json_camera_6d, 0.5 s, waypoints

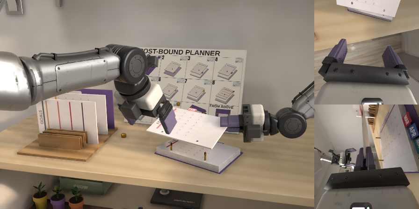R 190 54 919, -98 3 20, 13 85 52, 4. L -14 37 760, 31 68 66, 82 16 -55, 94. Base. Camera 1184, -1 -96 -29
{"right": {"position": [0.190, 0.054, 0.919], "rotation": [0.151, -0.532, 0.833, 0.132, 0.846, 0.516], "gripper": 0.004}, "left": {"position": [-0.014, 0.037, 0.760], "rotation": [0.479, -0.716, 0.507, 0.820, 0.160, -0.549], "gripper": 0.094}, "base": [0.000, 0.000, 0.000]}

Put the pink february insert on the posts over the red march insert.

{"right": {"position": [0.216, 0.082, 0.927], "rotation": [0.211, -0.392, 0.896, 0.082, 0.920, 0.383], "gripper": 0.000}, "left": {"position": [-0.014, 0.037, 0.761], "rotation": [0.480, -0.716, 0.507, 0.820, 0.160, -0.549], "gripper": 0.094}, "base": [0.000, 0.000, 0.000]}
